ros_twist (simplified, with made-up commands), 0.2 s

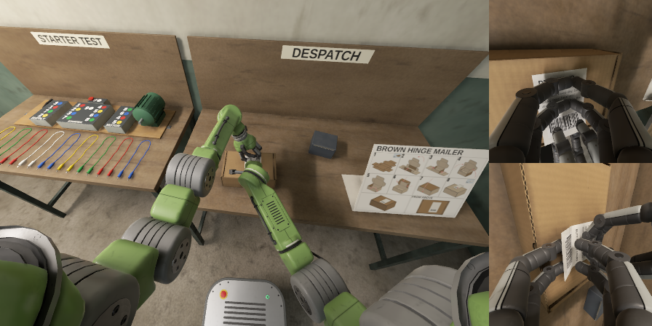R 576 -10 902, 67 0 -74, 74 -1 67, 11, tips 18 -14 147, 18 14 147, -18 14 146, -18 -13 147. L 643 -16 896, -2 -41 -91, -1 -91 41, 0, tips 18 8 146, 18 -4 144, -18 -6 145, -18 7 146. Base. Camera 107 4 1562, 61 3 -79, 5 -100 0

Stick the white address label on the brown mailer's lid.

right_twist: {linear: {x: 0.002, y: 0.000, z: -0.001}, angular: {x: 0.00, y: 0.00, z: 0.00}}
right_gripper: {position: 0.029}
right_thumb: {thumb_x: 0.000, thumb_y: -0.023, thumb_z: -0.004}
right_index: {index_x: 0.000, index_y: 0.000, index_z: 0.000}
right_middle: {middle_x: 0.000, middle_y: 0.000, middle_z: 0.000}
right_ring: {ring_x: 0.000, ring_y: -0.024, ring_z: -0.004}
left_twist: {linear: {x: 0.002, y: 0.000, z: -0.001}, angular: {x: 0.00, y: 0.00, z: 0.00}}
left_gripper: {position: 0.000}
left_thumb: {thumb_x: 0.000, thumb_y: 0.000, thumb_z: 0.000}
left_index: {index_x: 0.000, index_y: 0.000, index_z: 0.000}
left_middle: {middle_x: 0.000, middle_y: 0.000, middle_z: 0.000}
left_ring: {ring_x: 0.000, ring_y: 0.000, ring_z: 0.000}
cmd_vel: {linear: {x: 0.000, y: 0.000}, angular: {z: 0.00}}
